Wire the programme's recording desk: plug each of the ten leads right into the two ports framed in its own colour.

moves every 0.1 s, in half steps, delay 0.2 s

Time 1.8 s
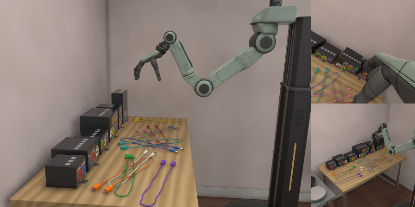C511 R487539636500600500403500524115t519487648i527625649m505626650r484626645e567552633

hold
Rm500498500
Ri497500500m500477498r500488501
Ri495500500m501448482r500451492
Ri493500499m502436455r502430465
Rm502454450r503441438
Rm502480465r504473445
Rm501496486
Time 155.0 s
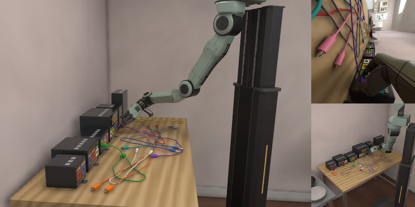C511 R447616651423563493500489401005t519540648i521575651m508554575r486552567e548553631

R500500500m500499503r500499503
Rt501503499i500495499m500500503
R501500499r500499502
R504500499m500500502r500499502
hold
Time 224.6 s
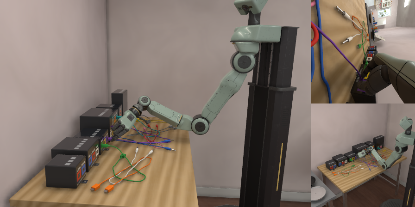C511 R444616592429570498496493400003t519542648i521573650m508554575r486552568e562602610

R482500501500504500500
R483502500
hold
hold
R483502500500502500500t506546475i508456475
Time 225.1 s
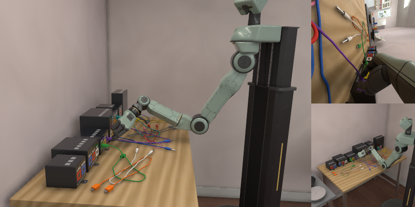C511 R443616592429571497497493400003t520542648i522573650m508554575r486552568e561601611

R482500499500504500500
R482500501501500501500
R482502504501496504500
R483502503500500503500
R486502500500506500500
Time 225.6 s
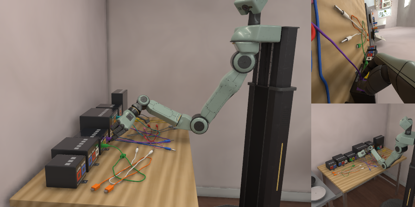C511 R442616592429571497498494400003t521543648i522575650m508554575r486552568e560601611

R486500500500502500500
R486500503500498503500
hold
hold
hold
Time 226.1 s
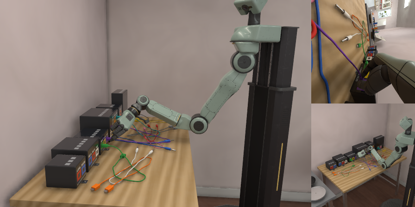C511 R442616592429571497498494400002t521543648i522575650m508554575r486552568e560601611

R490500501t504540481i507459480
R494500500t503535484i506463483
R497500500t503532486i506466485
R500500500t503530487i505468487
R503500500t503529488i505470488
R503500500t503528489i505471489
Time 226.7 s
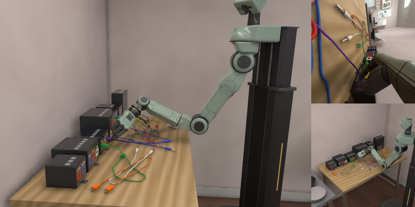C511 R443616592429570497498494400003t520543648i521575650m508554575r486552568e561601611

Rt503524491i504474491r500500499
R503498500t503517494i503481494m500500499
Rt502512496i502487496
Rt502514496i502486496
Rt502511497i502488497
Rt501504499i501496499
Rt500500499i500500499
Ri500501500
Rt500499500
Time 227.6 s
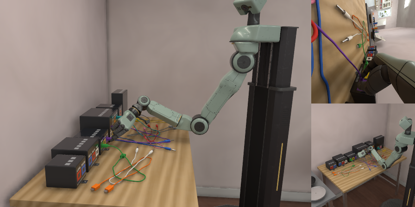C511 R443616592429570497497494400005t519541649i521576651m508554575r487552567e561601610

Ri500501500
Rt500497500i499502499
Rt500493500i499505499m500500502r500498504
Rm500499507r500497507
Ri500502500m500501509r500497508
R503498500i500498500m500499510r500499507
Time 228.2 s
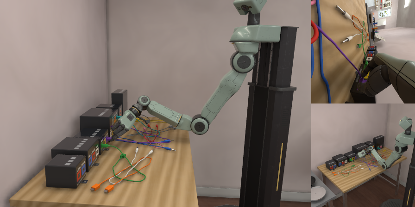C511 R443616592429570497497494400013t519536648i520581650m508554576r487551569e561601611

R514484500m500498505r500500506
R527466496500504500500t501499500m499499505r500500504
R537456477500520500500
R540456457501534501500
R532464448503542503500m500500502
